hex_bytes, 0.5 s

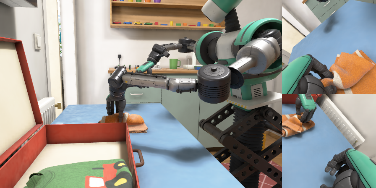R 19 154 1184, 1 100 0, -88 1 -47, 28, tips 15 25 124, 21 68 125, 4 69 125, -13 69 122, -27 71 109. L -88 259 908, -1 100 8, 18 8 -98, 3, tips 16 -36 124, 22 -54 126, 8 -54 126, -13 -49 123, -27 -49 110. Base. Camera 304, 0 17 99, 100 -1 0

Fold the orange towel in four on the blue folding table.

800800800800800800B5880080080080080080080080080080080080080080080080A7FF80273A7FF7FFFFF8037FE806800800800800800800800800800800800800800800800
